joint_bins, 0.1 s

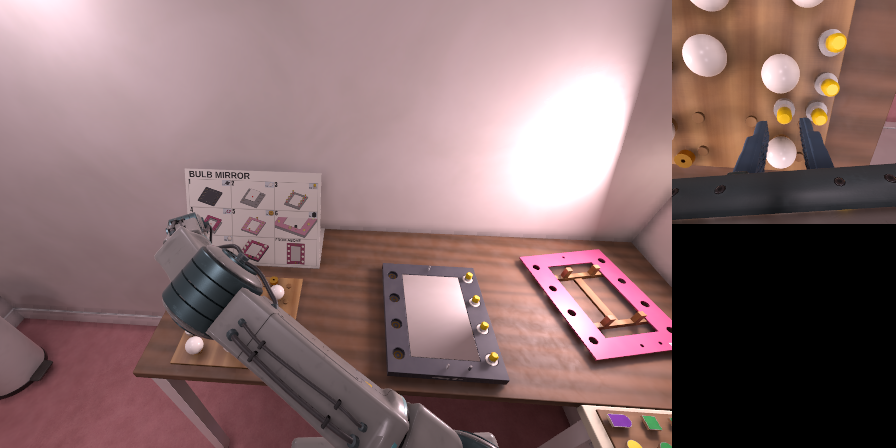R joints -59 65 -31 62 32 60 23, 534 469 77, 1 0 -100, -8 100 0, 31. Torso joints 523. Base. Camera 7 148 782, 75 -2 -67, -2 -100 0

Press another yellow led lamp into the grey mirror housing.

129 132 130 127 129 125 128 71 128 128 128 128
